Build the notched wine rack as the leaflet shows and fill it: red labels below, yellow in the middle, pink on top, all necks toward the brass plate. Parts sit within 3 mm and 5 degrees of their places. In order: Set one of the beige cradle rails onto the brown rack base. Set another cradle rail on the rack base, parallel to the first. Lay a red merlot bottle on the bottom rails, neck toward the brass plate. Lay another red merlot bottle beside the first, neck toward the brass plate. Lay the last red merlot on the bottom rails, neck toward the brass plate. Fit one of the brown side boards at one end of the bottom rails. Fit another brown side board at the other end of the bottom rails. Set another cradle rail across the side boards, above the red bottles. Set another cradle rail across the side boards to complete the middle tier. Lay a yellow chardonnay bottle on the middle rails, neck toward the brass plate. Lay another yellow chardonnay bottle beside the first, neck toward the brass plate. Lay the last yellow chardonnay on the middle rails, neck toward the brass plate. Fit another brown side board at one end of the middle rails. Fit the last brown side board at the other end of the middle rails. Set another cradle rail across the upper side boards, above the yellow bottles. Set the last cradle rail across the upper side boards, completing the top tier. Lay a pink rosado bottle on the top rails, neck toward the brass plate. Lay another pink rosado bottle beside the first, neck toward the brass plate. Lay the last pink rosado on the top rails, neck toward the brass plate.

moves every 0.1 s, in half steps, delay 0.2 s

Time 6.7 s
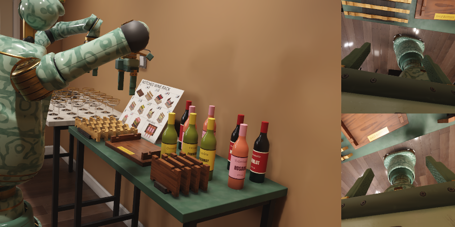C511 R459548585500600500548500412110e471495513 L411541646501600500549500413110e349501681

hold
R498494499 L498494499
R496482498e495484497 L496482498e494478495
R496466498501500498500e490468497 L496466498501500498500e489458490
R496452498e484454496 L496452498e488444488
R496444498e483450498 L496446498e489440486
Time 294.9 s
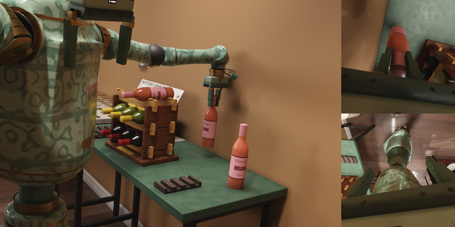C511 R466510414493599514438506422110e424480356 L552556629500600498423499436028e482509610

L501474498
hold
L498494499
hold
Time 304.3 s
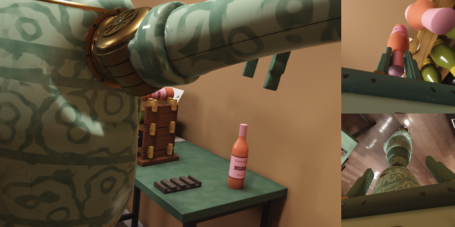C511 R538510404485599505509506401110e549480333 L457542605577496563505600500028e373493539

L502508496504496497500
L502512496
L502512496
L499512497504498496500
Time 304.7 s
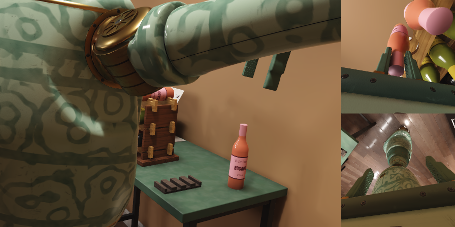C511 R538510404485599505509506401110e549480333 L457544604575497566504600500028e373494540

L499510497
L501510498
L501508498
L498506499
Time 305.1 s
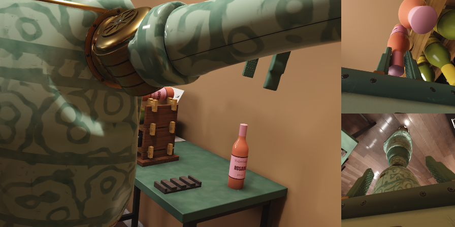C511 R538510404485599505509506401110e549480333 L457548604575496566504600500028e375496541

L498504499
L501500498
hold
L501496498501502498500
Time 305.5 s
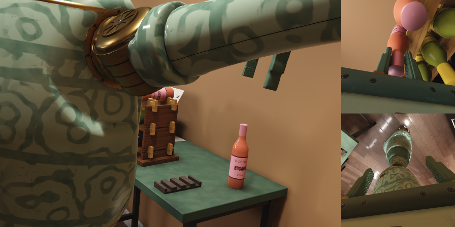C511 R538510404485599505509506401110e549480333 L457550605575495566505600501028e375498542

hold
hold
L501498498499502502530
hold
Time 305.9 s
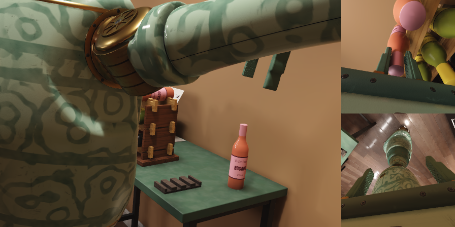C511 R538510404485599505509506401110e549480333 L457550605575496566505600501028e375498542

hold
hold
L497502496
L491500491
